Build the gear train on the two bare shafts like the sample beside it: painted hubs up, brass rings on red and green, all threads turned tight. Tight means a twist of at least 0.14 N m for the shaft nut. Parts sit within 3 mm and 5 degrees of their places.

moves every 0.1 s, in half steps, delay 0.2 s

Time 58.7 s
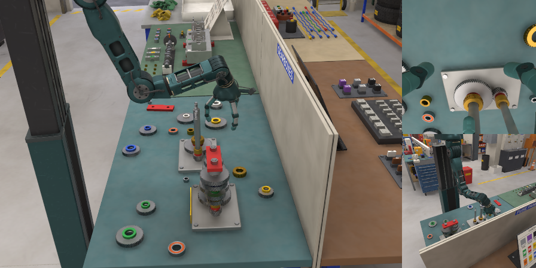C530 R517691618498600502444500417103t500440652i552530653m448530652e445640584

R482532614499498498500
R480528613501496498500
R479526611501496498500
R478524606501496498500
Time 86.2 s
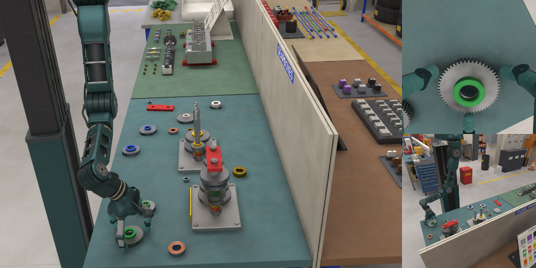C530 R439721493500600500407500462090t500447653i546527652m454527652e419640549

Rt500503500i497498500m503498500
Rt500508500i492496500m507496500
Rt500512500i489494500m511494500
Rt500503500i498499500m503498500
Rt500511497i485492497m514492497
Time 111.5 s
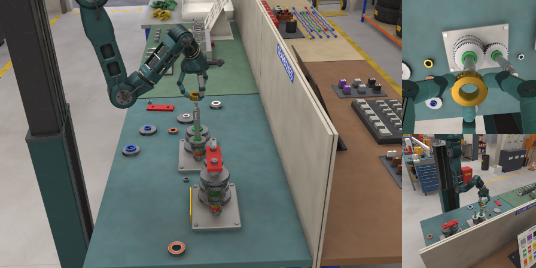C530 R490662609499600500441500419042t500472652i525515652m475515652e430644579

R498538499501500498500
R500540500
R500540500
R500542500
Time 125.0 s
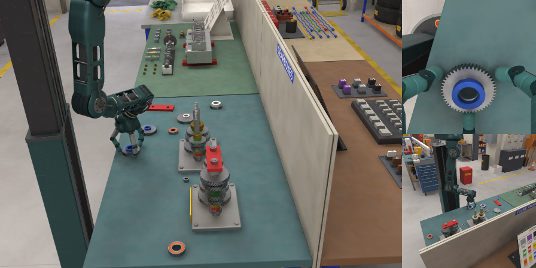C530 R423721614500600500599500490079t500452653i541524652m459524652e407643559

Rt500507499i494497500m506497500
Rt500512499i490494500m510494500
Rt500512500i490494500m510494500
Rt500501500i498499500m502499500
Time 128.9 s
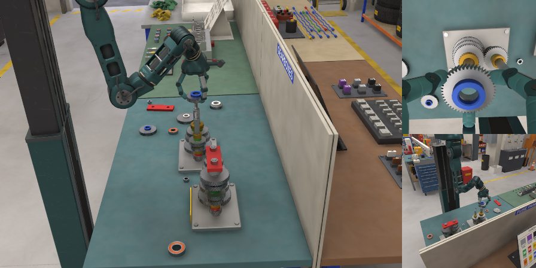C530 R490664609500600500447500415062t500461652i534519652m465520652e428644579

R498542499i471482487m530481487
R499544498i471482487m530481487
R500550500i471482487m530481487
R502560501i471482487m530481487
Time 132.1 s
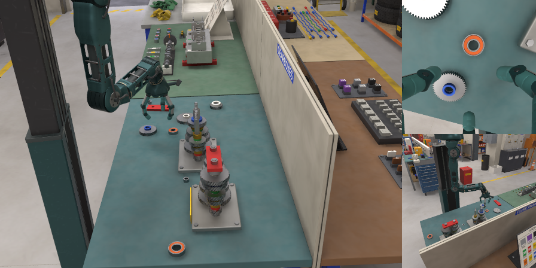C530 R446703650501600499490500401082t500451652i543525652m457525652e416645573

R472528510502490501500
R490516505
hold
hold
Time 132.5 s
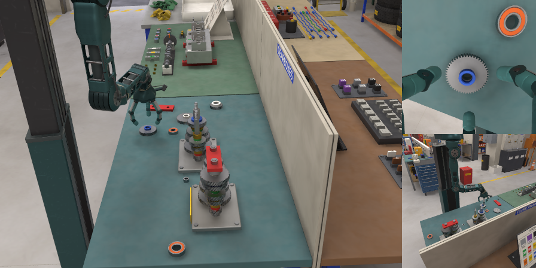C530 R436710654500600500501500400082t500451652i543525652m457525652e417645573

R501514498
R498530499
R500538500
R500542500
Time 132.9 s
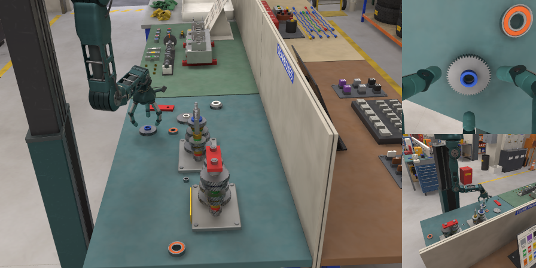C530 R436712654500600500501500400082t500451652i543525652m457525652e417645574

R500536500
R500524500
R500512500
hold
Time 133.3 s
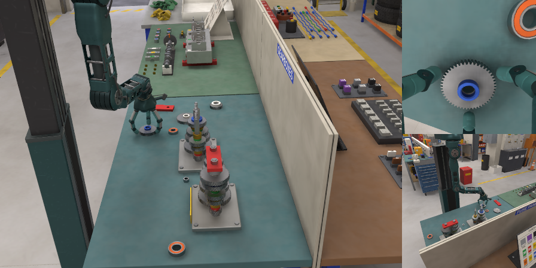C530 R436721654500600500501500400082t500451652i543525652m457525652e417645575

hold
Rt500503500i498499500m502499500
Rt500508500i493496500m507496500
Rt500512500i490494500m510494500
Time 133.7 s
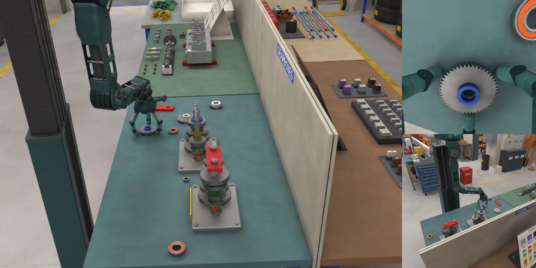C530 R436721654500600500501500400082t500451652i543525652m457525652e417645575

Rt500510500i490494500m510494500
Rt500501500i498499500m502499500
Rt500511497i486492496m514492496
Rt500521493i473485490m526485490
Rt500526491i468482487m532482487
hold
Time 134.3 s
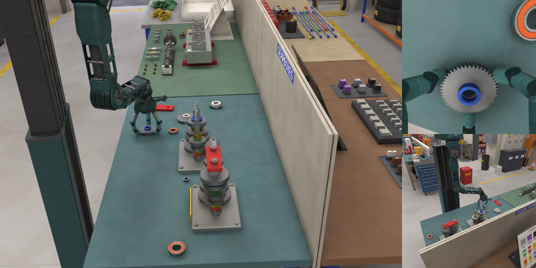C530 R436721654500600500501500400067t500459652i536521652m463521652e417645575

hold
R503478497500502500500t500524492
R511454491499504502500
R534432477500510500500
R551422457500516500500
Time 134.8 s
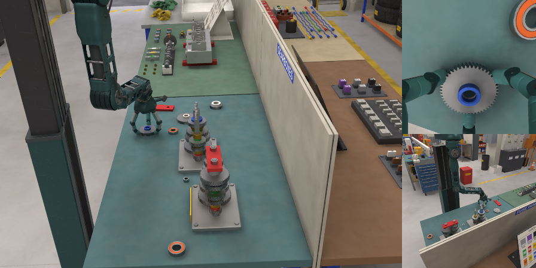C530 R436718653500600500500500400066t500459652i536521652m464521652e417645574

R560416447500520500500
R565416444500522500500
R564416446500522500500
R562418446498522499500
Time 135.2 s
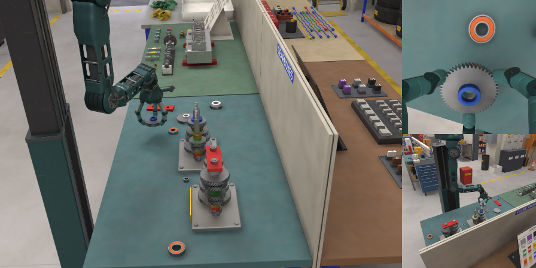C530 R448702644499600500487500401066t500459652i536521652m464521652e413644568

R563418444498524499500
R564420442498524499500
R564420440498526499500
R562420439498526499500
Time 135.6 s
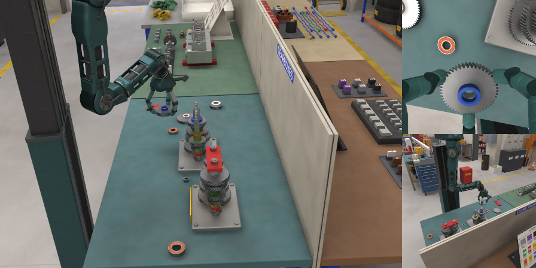C530 R461684632499600501470500405066t500459652i536521652m464521652e412644570

R559420436498526499500
R556424431498528499500
R555444423498530499500
R555464416498532499500
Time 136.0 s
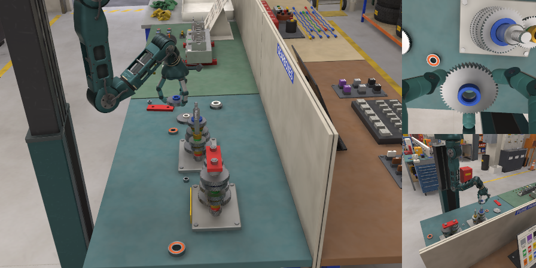C530 R474667618499600501452500412066t500459652i536521652m464521652e418645576

R552480411498532499500
R548492410499530498500
R538502430499522498500
R524508455498514499500
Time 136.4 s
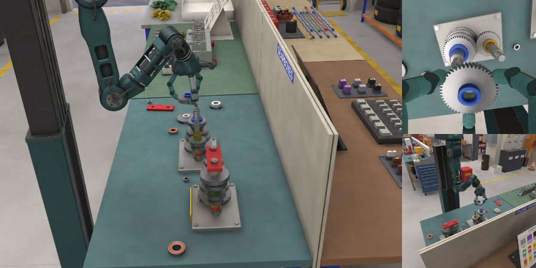C530 R486661599499600500432500426066t500459652i536521652m464521652e424645577

R513504479498508499500
hold
R500498500
hold
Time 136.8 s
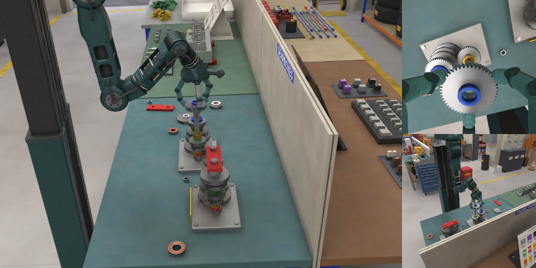C530 R490662591500600500426500433066t500459652i536521652m464521652e425644576

hold
hold
R500514500
R500532500
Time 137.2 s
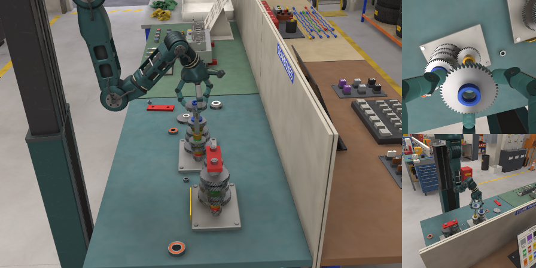C530 R490662591500600500426500433066t500459652i536521652m464521652e424644576

R498540501
R500542500
R500544500
R500546500
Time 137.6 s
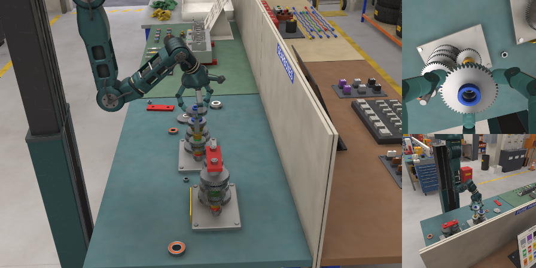C530 R490670591500600500426500433066t500459652i536521652m464521652e419645576

R500554500
R500564500t500518495i477487492m524486492
R500552500t500506499i492495499m508495499
R500532500t500499500i501500500m499500500
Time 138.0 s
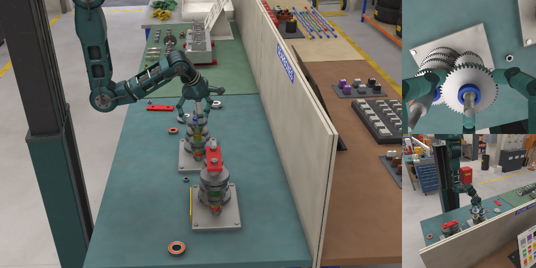C530 R490682591500600500426500433066t500460652i536521652m463521652e414645575

R500514500t500499500
Rt500499500i501501500m499501500
Rt500498500i501501500m499501500
Rt500494500i505503500m496502500
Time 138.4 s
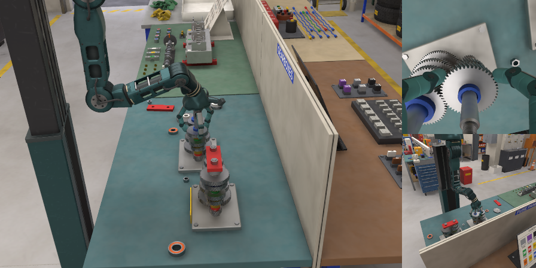C530 R490688591500600500426500433071t500457652i538522652m461522652e413645575

Rt500493500m495503500
Rt500495500m497502500
R500498500t500502500i499499500m502499500
R500482500t500505500i496498500m504498500
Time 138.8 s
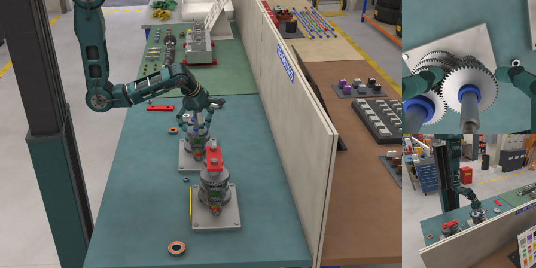C530 R490688591500600500426500433081t500451652i542524652m457525652e413645575

R504460501502498501500m504498500
R522446509505496504500t500505500i496498500m504498500
R547440516511492505500t500502500
R568442531513486506500t500510499i487493498m513493498
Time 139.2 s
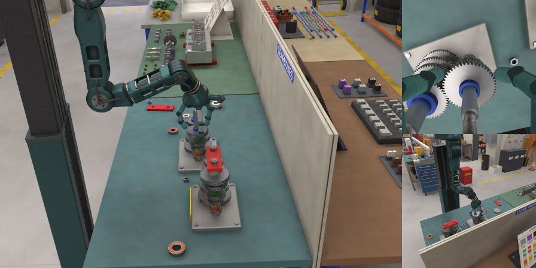C530 R491682591500600501426500432074t500455652i539523652m460523652e417645576

R579450543512480508500t500501500i498499500m502499500
R570458565507480504500
R554464585500484500500
R534472600495486496500
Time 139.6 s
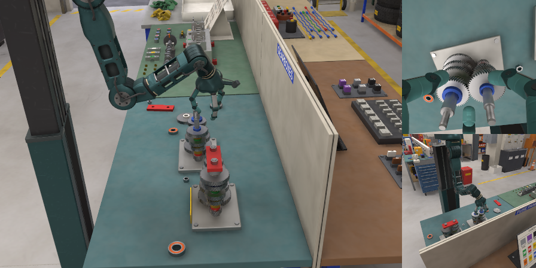C530 R507670602494599509436503423063t500460652i534520652m466520652e440642578

R521476609494488494500
R514478613495488494500
R512478612497488497500
R511478610497488497500
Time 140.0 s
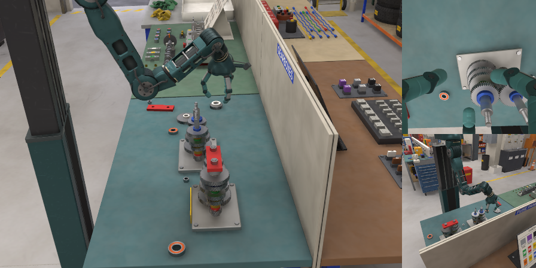C530 R513665622496600504443501418066t500458652i536521652m464521652e451637588

R508476611499490498500
R506474612499490498500
R502472611499490498500
R500470611499490498500
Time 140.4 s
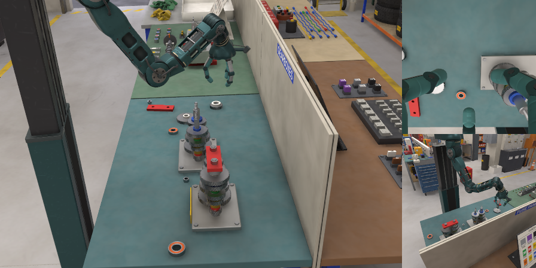C530 R515660646497600501450500413066t500458652i536521652m464521652e458630601

R499468608501492498500
R497466608501492498500
R494466609500490500500
R492464608500490500500
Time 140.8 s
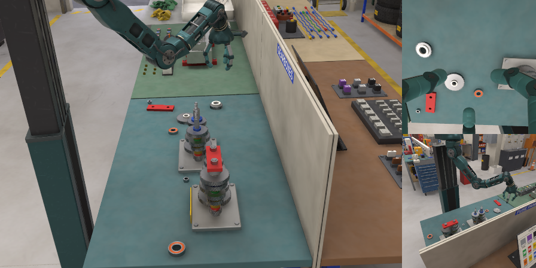C530 R515653671498600500457499410066t500458652i536521652m464521652e463619617

R491462606501492498500
R487464598503494497500
R487468586502494499500
R489474564502494499500
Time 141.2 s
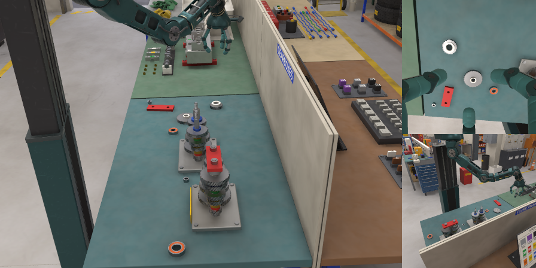C530 R513645694499600499463498407066t500458652i536521652m464521652e465602632

R494480542
R496492522
hold
hold
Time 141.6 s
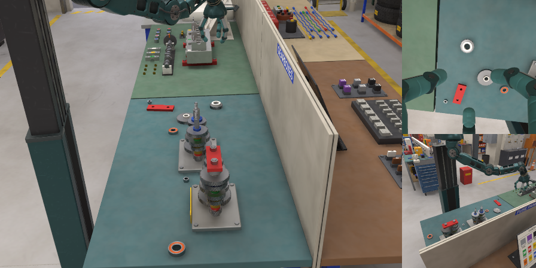C530 R511640707499600500466499406066t500458652i536521652m464521652e466591639

hold
hold
hold
R501500498
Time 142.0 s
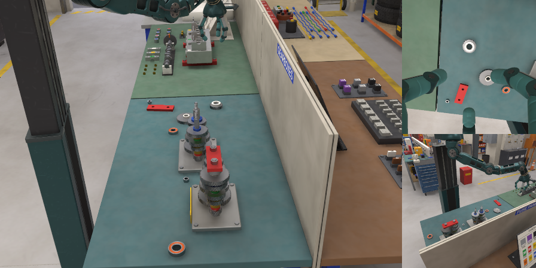C530 R511640707499600500466500406066t500458652i536521652m464521652e465592639

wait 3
R500502500
R500510500e500510500
R500520500e500520500
R500528500e500530500
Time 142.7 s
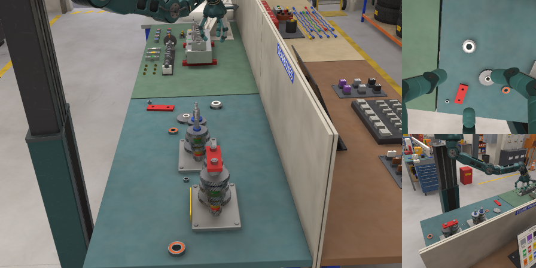C530 R511642707499600500466500406066t500458652i536521652m464521652e466593639

R500534500e500536500
R500542500e500540500
R500548500e500542500
R500550500e500544500
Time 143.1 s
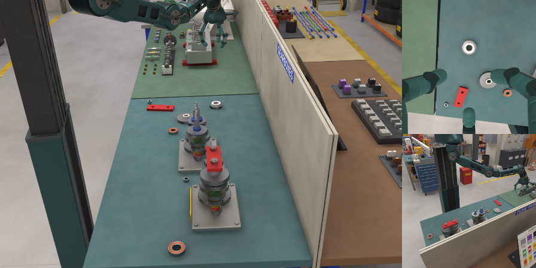C530 R511649707499600500466500406066t500458652i536521652m464521652e465600639

R500546500e500544500
R500542500e500542500
R500540500e500542500
R501540498e500542500
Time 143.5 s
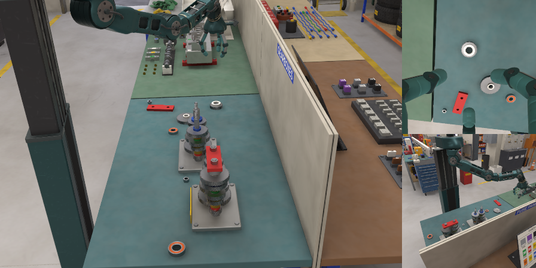C530 R511659707499600500466500406066t500458652i536521652m464521652e465610639

R501542498e500542500
R500540500e500540500
R500540500e500540500
R500538500e500540500
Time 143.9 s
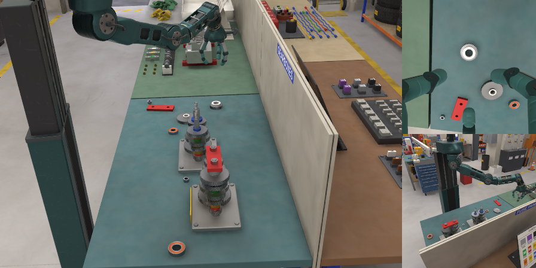C530 R511669707499600500466500406066t500458652i536521652m464521652e465619639

R500538500e500540500
R500540500e500540500
R500540500e500540500
R500542500e500542500
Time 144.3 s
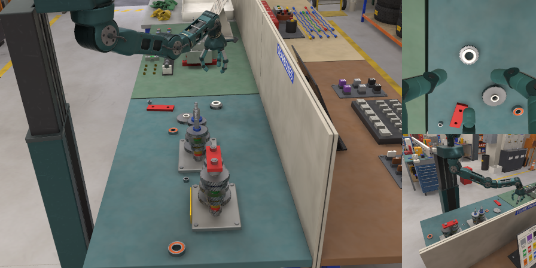C530 R511677707499600500466500406066t500458652i536521652m464521652e465628639

R500542500e500544500
R500542500e500544500
R500542500e500544500
R500544500e500544500
